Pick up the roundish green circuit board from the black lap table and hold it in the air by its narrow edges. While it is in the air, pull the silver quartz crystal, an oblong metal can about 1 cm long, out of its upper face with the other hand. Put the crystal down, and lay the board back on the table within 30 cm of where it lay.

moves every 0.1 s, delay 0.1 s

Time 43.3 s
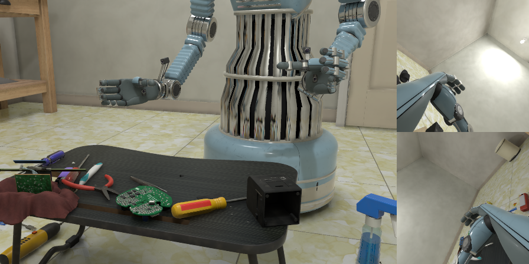C514 R451533508533484407406503466108t516523626i525655627m507655627r489656622l472656603e502493607 L557514456411484458455521587108t516477626i525345627m507345627r489344622l472344603e619484543

hold
R500499500 L500499500
Re501503503 Le502502501
R500499500e502506505 L500499500e503504502
R500499500e503508507 L500499500e504505503
R500498500e503509508 Le504506504
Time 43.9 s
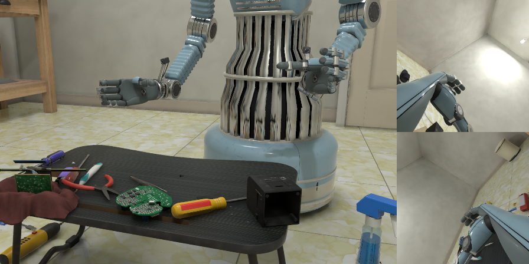C514 R451533508533485407406503466108t516523626i525655627m507655627r489656622l472656603e503494608 L556514456411484458455521587108t516477626i525345627m507345627r489344622l472344603e620484543

Re503510508 Le504507504
Re503511508 Le504507504
Re503511508 Le504507503
R500499500e502510507 Le503507503
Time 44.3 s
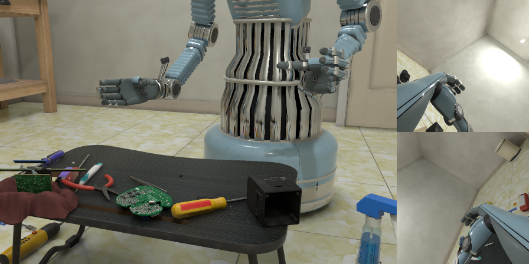C514 R451533508533485407406503466108t516523626i525655627m507655627r489656622l472656603e504498612 L556514456411484458455521587108t516477626i525345627m507345627r489344622l472344603e622487545

R500500500e502509505 L500500500e502506502
Re502507503 Le502505501
R500500500e501505502 L501500500e501503501
Re501503501 Le501502501
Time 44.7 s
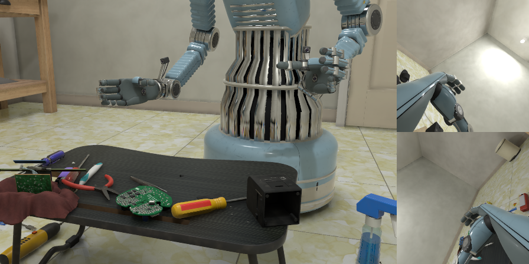C514 R451533508533485407406503466108t516523626i525655627m507655627r489656622l472656603e505502614 L556514456411484458455521587108t516477626i525345627m507345627r489344622l472344603e623489546

hold
hold
hold
hold
R502501497504497504500 L489502493501503493500
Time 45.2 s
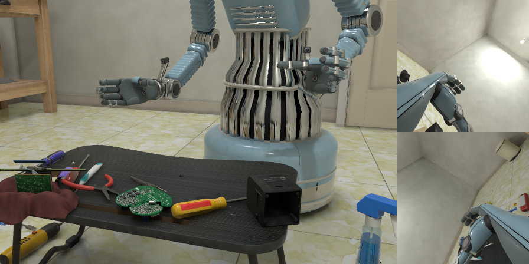C514 R451533508533485407406503466108t516523626i525655627m507655627r489656622l472656603e505503615 L557513456411484458455521587108t516477626i525345627m507345627r489344622l472344603e623490547

R503501494509495508500 L478504486502506487500
R503500492510493510500 L474504483502508484500
R503500492510493510500 L473504483501509483500
R503500492510493510500 L473504483500509483500
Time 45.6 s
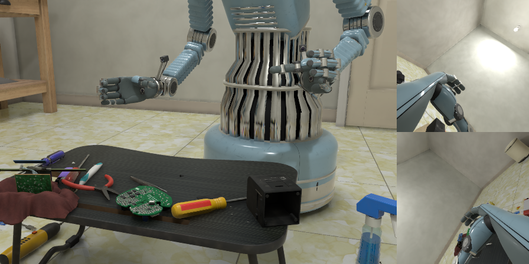C514 R452534505540497409408497460108t516523626i525655627m507655627r489656622l472656603e501502617 L549516451406499465466525590108t516477626i525345627m507345627r489344622l472344603e624491544

R503500492509493510500 L473505483500509483500
R503500492509492510500 L473505483500509483500
R503501492509492510500 L474505483499509484500
R503500492508492510500 L474505483498510484500
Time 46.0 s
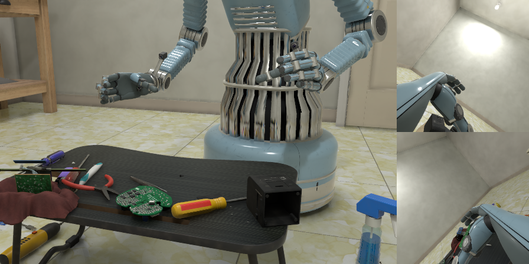C514 R454535502549517415415490449108t516523626i525655627m507655627r489656622l472656603e493500619 L537519444405523478486531594108t516477626i525345627m507345627r489344622l472344603e623495537

R503500492507492511500 L474506483497510484500
R503500492507492511500 L475506484497511485500
R503500492507491510500 L475506484497511485500
R504500492507491510500 L475507484496511485500
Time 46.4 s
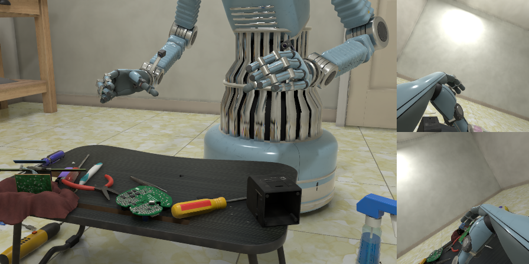C514 R456536499555535424424483438108t516523626i525655627m507655627r489656622l472656603e483498620 L526522437410543492509536593108t516477626i525345627m507345627r489344622l472344603e621501527

R504500491506491511500 L475507484495511485500
R504500491506491511500 L475507485495512486500
R503501492506491511500 L475507485495512487500
R503500492505490511500 L476508486494512487500
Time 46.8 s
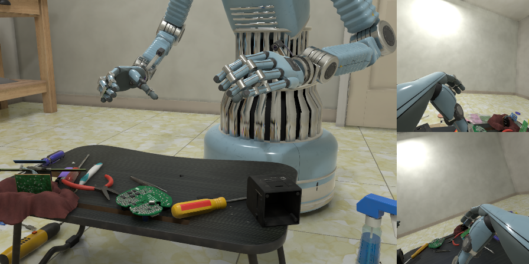C514 R458537496558551436436479426108t516523626i525655627m507655627r489656622l472656603e471495619 L515526431421562503533537587108t516477626i525345627m507345627r489344622l472344603e619504511

R504500492505490510500 L476508486494512487500
R505500492505490510500 L476509486494512488500
R504500492504490511500 L477509487493513489500
R503501492504490511500 L478509487493513489500
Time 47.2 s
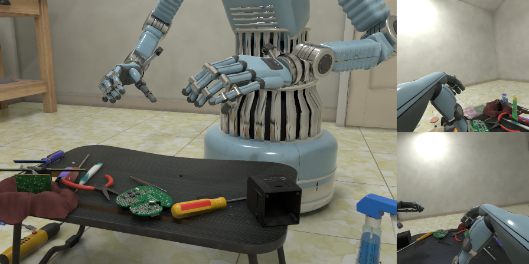C514 R460538493557565449452476416108t516523626i525655627m507655627r489656622l472656603e459490615 L505531425436576511555536575108t516477626i525345627m507345627r489344622l472344603e617502489

R504501492504490511500 L478510487493513489500
R505500492504490511500 L477511488493514489500
R504500492504489510500 L478511489493514490500
R504500492503489510500 L480511489493513491500
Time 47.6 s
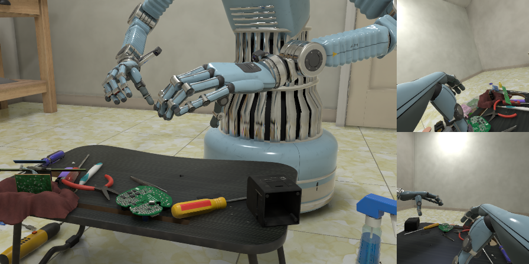C514 R461539489552577462470474408108t516523626i525655627m507655627r489656622l472656603e447485609 L495536419453587513575532558108t516477626i525345627m507345627r489344622l472344603e612491464

R504501493503490509500 L481512490493513491500
R504500494502490509500 L482512490494513491500
R504500493502490509500 L484512490494512492500
R504501493502490509500 L485513490493513492500e455468473
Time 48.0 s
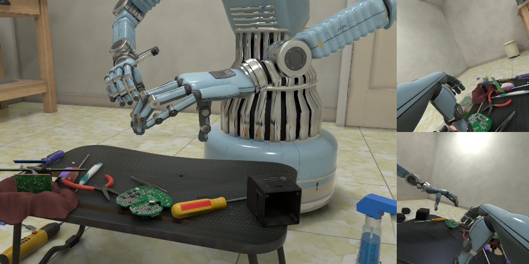C514 R463540487545585473489475404108t516523626i525655627m507655627r489656622l472656603e436478601 L487542415468594512589526538108t516477626i525345627m507345627r489344622l472344603e597473442

R504501493502489509500 L484516492493514491500e451476480
R505500493502489510500 L484518493492515491500
R505500493502489510500 L485519493492515492500
R505501493502488509500 L487520493492515492500
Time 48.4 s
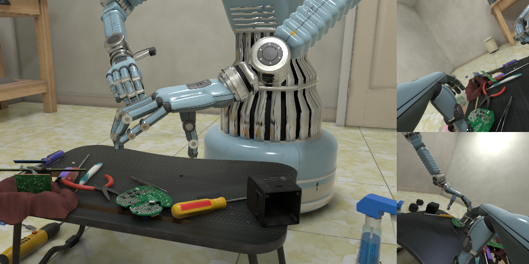C514 R464541484536592482508478403108t516523626i525655627m507655627r489656622l472656603e428472591 L481549410481598507597518517108t516477626i525345627m507345627r489344622l472344603e576462432

R505501493501488509500 L489521494492515492500
R504501493501488509500 L491522496492515493500
R505501493501488509500 L493522497492514493500
R503500495501491507500 L496516498494511495500
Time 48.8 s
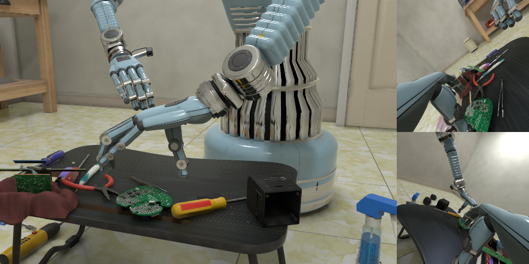C514 R466542481525596489528482406108t516523626i525655627m507655627r489656622l472656603e422465579 L477559407493600498599507492108t516477626i525345627m507345627r489344622l472344603e557463433

R501499498501495504500 L499507499
hold
R501500500500500500500 L500500500
hold
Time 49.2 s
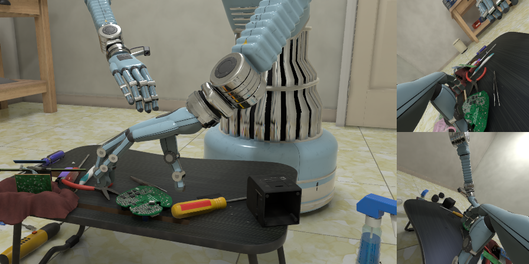C514 R466542480519598492538486408108t516523626i525655627m507655627r489656622l472656603e420460573 L476563406497600494598502482108t516477626i525345627m507345627r489344622l472344603e550467436

hold
R500499500
hold
R500499500
hold
R500499500
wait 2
L501508500500500499500
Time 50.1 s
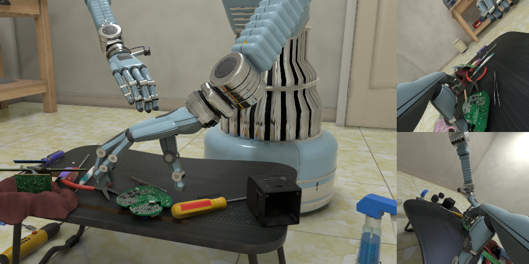C514 R466542480519598492537486408108t516523626i525655627m507655627r489656622l472656603e420460573 L476563406497600493598502482108t516477626i525345627m507345627r489344622l472344603e550467436

L501516500
L501519500
L500515499
L500509499
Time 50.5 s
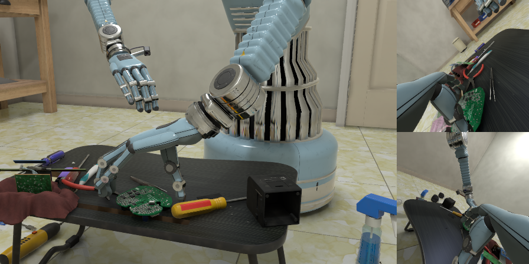C514 R466542480519598492537486408108t516523626i525655627m507655627r489656622l472656603e420460573 L476569406498600494598501482108t516477626i525345627m507345627r489344622l472344603e547473440

L500503500
hold
hold
Lt500495500i500505500m500505500r500505500l500503502
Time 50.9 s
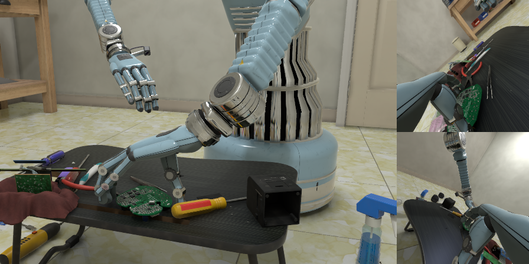C514 R466542480519598492537486408108t516523626i525655627m507655627r489656622l472656603e420460573 L476571406497600494598501482108t516477626i525345627m507345627r489344622l472344603e545477442

hold
Lt500495500i500505500m500505500r500505500l500503502
Lt500496501i500505500m500505500r500505500l500506501
Lt500496502i500505500m500505500r500505500l500506501
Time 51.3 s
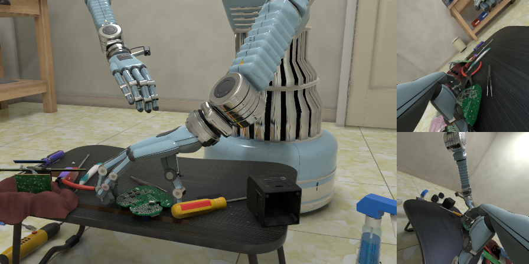C514 R466542480519598492537486408108t516523626i525655627m507655627r489656622l472656603e420460573 L476571406497600494598501482106t516472626i525350627m506350627r489349622l472348605e545477442

Lt500496500i500501500m500505500r500505500l500505500
Lt500499501i500499500m500505500r500505500l500504499
Lt500498500i500501500m500501500r500505500
Lt500497501i500504501l500501500
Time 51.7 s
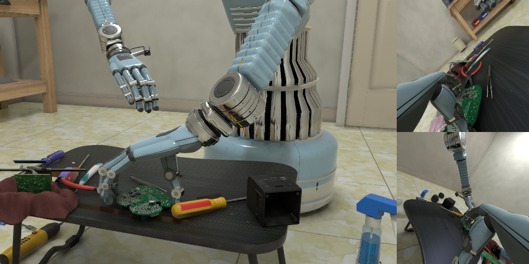C514 R466542480519598492537486408108t516523626i525655627m507655627r489656622l472656603e420460573 L476571406498600494598501482100t516470627i525352627m506354627r489355622l472355606e545477442

Lt500494500i500504501
hold
Lm500502501
hold
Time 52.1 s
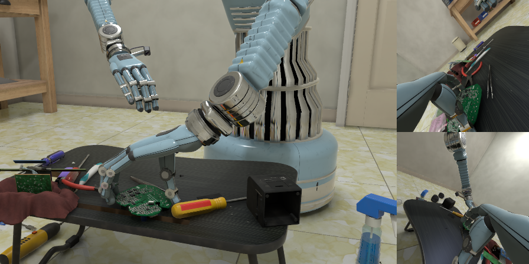C514 R466542480519598492537485408108t516523626i525655627m507655627r489656622l472656603e420460573 L476571406498600493598501482100t516470627i525352627m506353627r489359622l472356606e546476442

hold
Lt500496501
Lt500497501m500502500
Li500503501
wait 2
L500499500
Lt500496501
L500498501
L500496501
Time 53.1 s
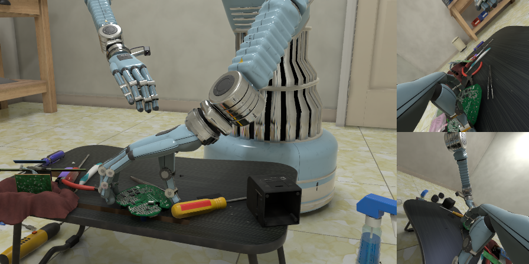C514 R466542480519598492537485408108t516523626i525655627m507655627r489656622l472656603e420460573 L476570405498600493598501482100t516470627i525352627m506354627r489359622l472356606e546476442

L500495500
L500496500
hold
Lt500497501i499503500m500502500r500501500l500501500
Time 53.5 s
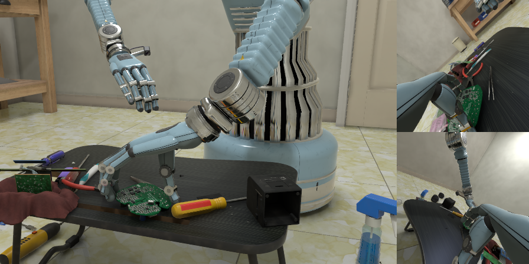C514 R466542480519598492537485408108t516523626i525655627m507655627r489656622l472656603e420460573 L476569406498600493598501482098t516469628i525353628m506354627r489359622l472356606e547474440

hold
hold
L501499501500499502500t501497501
L501499501500497504500
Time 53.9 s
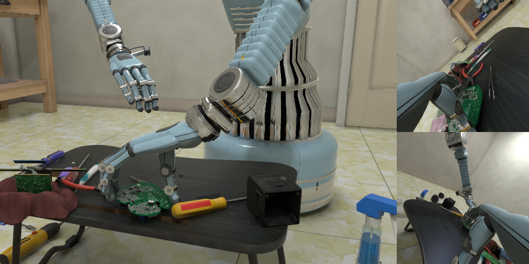C514 R466542480519598492537485408108t516523626i525655627m507655627r489656622l472656603e420460573 L476569406498600493598501482097t516468628i524354627m506355627r489359622l472357606e547474440

L501500502500493503500
L501500503501490502500
L501499504501488501500
L502500505500486501500
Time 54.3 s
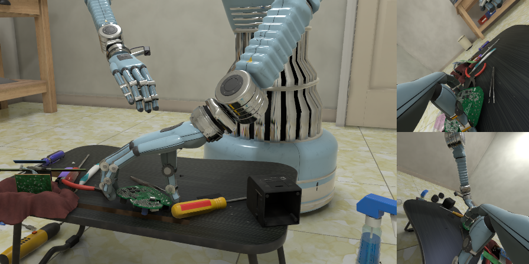C514 R466542480519598492537485408108t516523626i525655627m507655627r489656622l472656603e420460573 L476569406494600493600505492096t517468628i524354627m506356627r489359622l472357606e553472438

L501500506500485501500
L501500505500486500500
L501501505500487499500
L500501504500488497500t500497499i500503501m500501500r500501500
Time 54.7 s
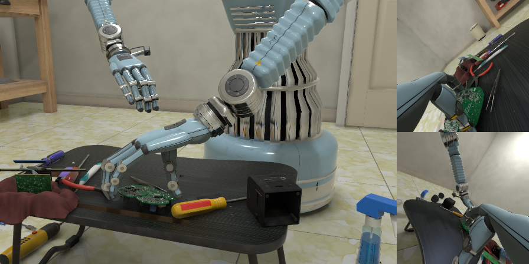C514 R466542480519598492537485408108t516523626i525655627m507655627r489656622l472656603e420460573 L477569408496600493599505514096t517468628i524354627m506356627r489359622l472357606e564474437

L500502501501491494500
L499504500502494493500
hold
L500501501500499499500
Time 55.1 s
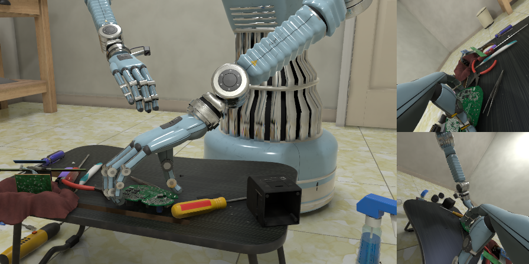C514 R466542480519598492537485408108t516523626i525655627m507655627r489656622l472656603e420460573 L477570409505600494596497528095t516467627i524354627m506356627r489360622l472357606e568478439

hold
L500500500500500500500
hold
hold
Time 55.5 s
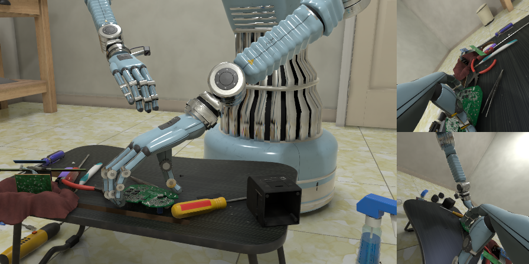C514 R466542480519598492537486408108t516523626i525655627m507655627r489656622l472656603e420460573 L477570410507600495596495528095t516467627i524354627m506356627r489360622l472357606e567478439

L500500500t500498500l500501500
Lt500499500i500501500l500501500
Lt500501502i500499500m500499500r500499500l500499500
Lt500502502i500496500m500496500r500496500l500498501
Lt500505500i500495500m500494500r500494500l500493500
Lt500512497i500491500m500489500r500489500l500488496
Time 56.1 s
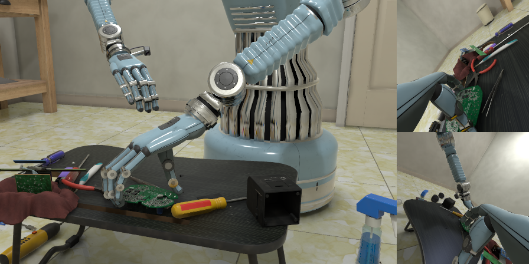C514 R466542480519598492537485408108t516523626i525655627m507655627r489656622l472656603e420460573 L477570410507600495596495529099t516469628i525352627m506354627r489358622l472356607e567478439

Lt500510497i500494500m500492500r500491500l499489495
Lt500505499r500492500l500495498
Lr500495500
hold
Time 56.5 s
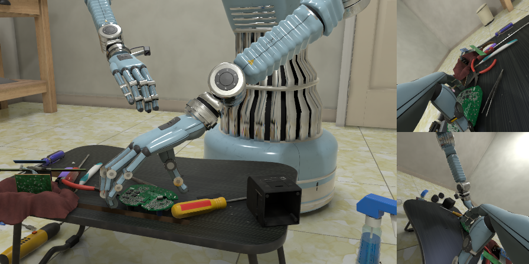C514 R466542480519598492537485408108t516523626i525655627m507655627r489656622l472656603e420460573 L477570410506600495596495528108t516478627i525345627m506345627r489347622l472344602e567478439

hold
hold
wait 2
L500501502501507501500
L500501501501513502500
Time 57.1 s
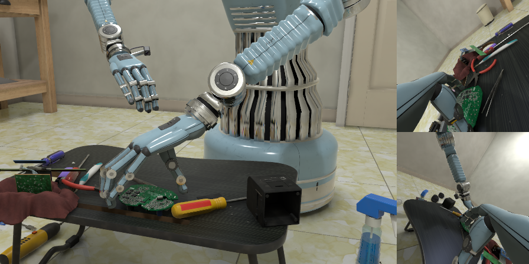C514 R466542480519598492537486408108t516523626i525655627m507655627r489656622l472656603e420460573 L477571410506600495596496527108t516477626i525345627m506345627r489344623l472345603e567478439

L502499496501515502500
L503499496501517502500
L503499496502519502500
L503500499502519501500
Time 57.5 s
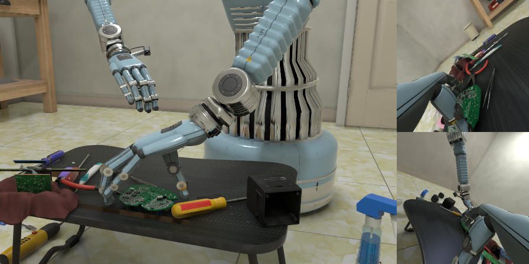C514 R466542480519598492537486408108t516523626i525655627m507655627r489656622l472656603e420460573 L477571409501600495600500502108t516477626i524345627m506345627r489344623l472345603e554468435

L502500500502517501500
L501500500502514501500
L501501501501508500500
hold
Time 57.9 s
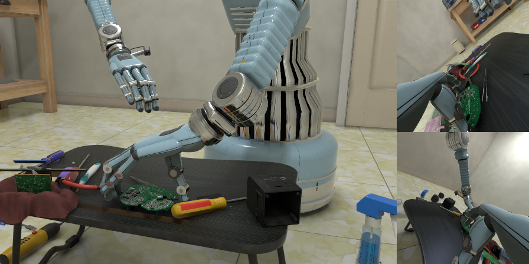C514 R466542480519598492537486408108t516523626i525655627m507655627r489656622l472656603e420460573 L478571409498600499598502479108t516477626i524345627m506345627r489344623l472345603e544474441

hold
hold
Lt500495500i500505500m500505500r500505500l500502502
hold
Lt500495500i500505500m500505500r500505500l500502502
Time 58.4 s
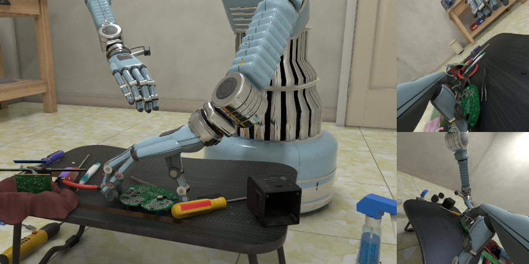C514 R466542480519598492537486408108t516523626i525655627m507655627r489656622l472656603e420460573 L478571409498600498598501478108t516475627i524348627m506347627r489347622l472346604e544476442

Lt500496501i500505500m500505500r500505500l500503501
Lt500499500i500501500m500501500r500505500l500505501
Lt500497500i500501501l500504500
Lt500496501i500502502
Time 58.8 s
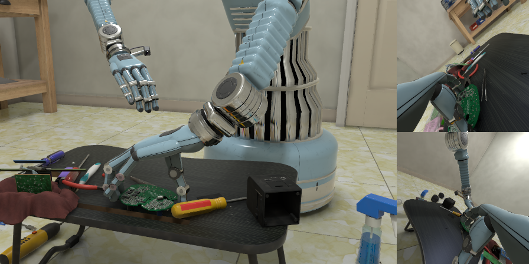C514 R466542480519598492537486408108t516523626i525655627m507655627r489656622l472656603e420460573 L478571409498600498598501478106t516473626i524350627m506350627r489353622l473351608e544476442

Lm500501501
Li500504501m500502501r500501500l500500499
Lt500496500
hold
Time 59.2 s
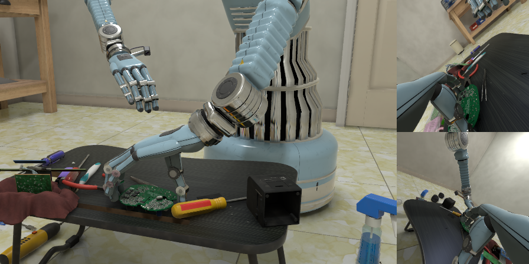C514 R466542480519598492537485408108t516523626i525655627m507655627r489656622l472656603e420460573 L478571409498600498598501478105t516472627i525350628m506349628r489354622l472352606e544476442

hold
hold
L501489500e508486489
L503478502e515468478
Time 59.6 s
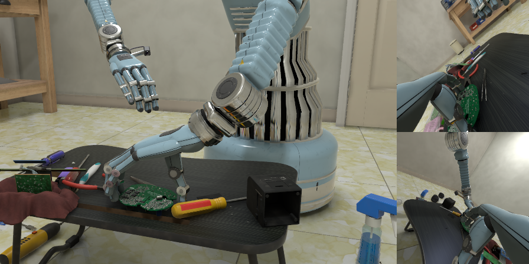C514 R466542480519598492537486408108t516523626i525655627m507655627r489656622l472656603e420460573 L478571409499600498598501478105t516471626i525350627m506349628r489355622l472352606e544476442

L510469509500502500500e524455473
L521470521501505500500e532454475
L531477529501506501500e536463482
L537487535501507500500e537474489
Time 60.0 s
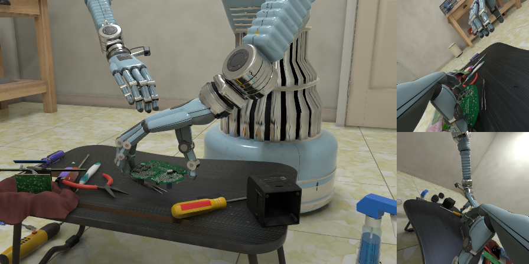C514 R466542480519598492537485408108t516523626i525655627m507655627r489656622l472656603e420460573 L484559415498600498597501474105t516471626i525350627m506349628r489355622l472352606e554459432

L540495538501509500500e535484494
L540500538501509500500
L540505538501509500500
L539510537501508500500
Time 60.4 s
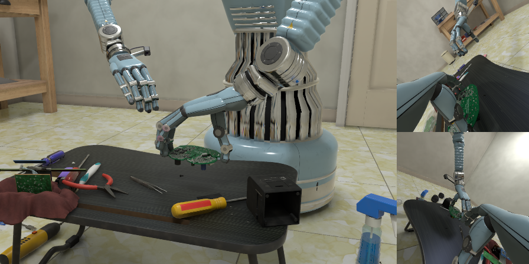C514 R466542480519598492537485408108t516523626i525655627m507655627r489656622l472656603e420460573 L501557431498600498593501463105t516471626i525350627m506349628r489355622l472352606e570450429

L532520529501506500500
L522529521501504499500
L512529512
L504521504500501500500t500498501i500502501m500502500
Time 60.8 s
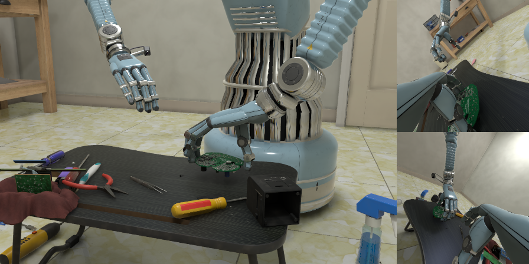C514 R466542480519598492537486408108t516523626i525655627m507655627r489656622l472656603e420460573 L513567443498600499589501455105t516471626i525350627m506349628r489355622l472352606e579455431

L501511501t500499500i500501500m500501500
L500503500t500501500i500499500m500499500r500499500l500499500
Lt500503500i500497500m500496500r500496500l500498501
Lt500503500i500496500r500495500l500493498
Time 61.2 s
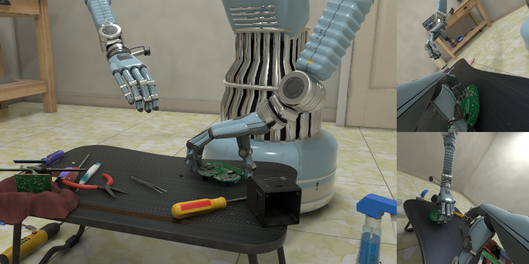C514 R466542480519598492537486408108t516523626i525655627m507655627r489656622l472656603e420460573 L513571443498600499589502455107t516472626i525349627m506349627r489354622l472352606e578460432

Lt500503500r500496500l501498501
Lt500503500i500498500m500499500r500493500l500495497
Lm500499500r500494500
hold
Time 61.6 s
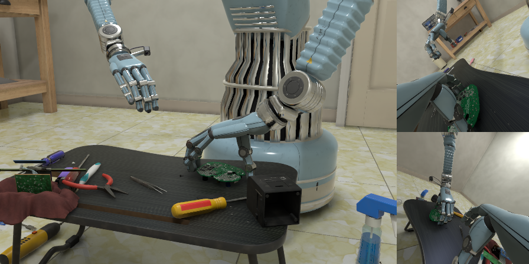C514 R466542480519598492537486408108t516523626i525655627m507655627r489656622l472656603e420460573 L513571443498600499589501455108t516476626i525345627m506346628r489347623l472346604e578460432

hold
L499496501
L499491501
L499482500
R501499500 L501472500499501501500
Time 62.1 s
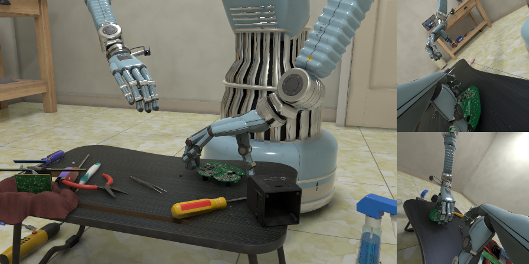C514 R466542480519598492537486408108t516523626i525655627m507655627r489656622l472656603e420460573 L513569443498600499589501455108t516477626i525345627m506345628r489344623l472344603e578459431

R506499495500499501500 L508466499496504504500e515470497
R513498488500497502500 L515464498494508506500e521470499
R521498481500495503500 L520468497492509508500e527475503
R527498475500494504500 L524475496491509508500
